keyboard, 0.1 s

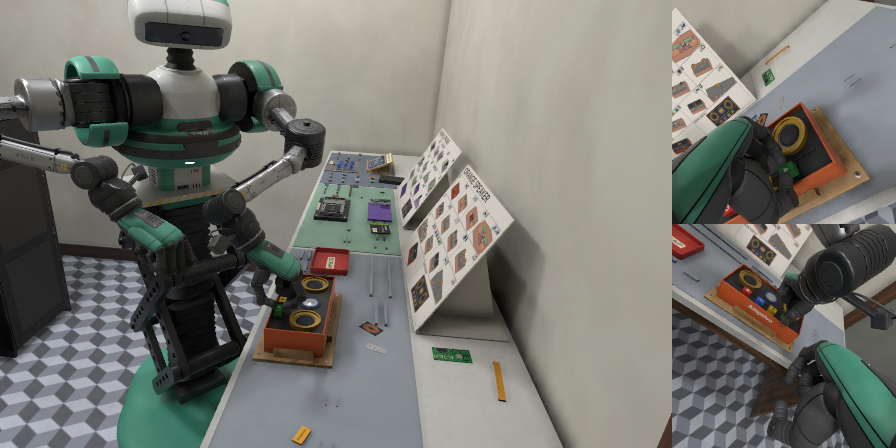R -290 418 743, 0 100 0, 99 0 -15, 10, tips 18 29 107, 18 64 108, 6 44 74, -10 41 66, -21 39 60. L -81 478 743, 0 100 0, -100 0 6, 3, tips 18 -34 106, 18 -58 108, 7 -45 63, -10 -43 56, -22 -42 51. Base. Camera 1347, 2 37 93, 100 -5 0

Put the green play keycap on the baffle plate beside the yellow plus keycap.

L> f1 e1 x3
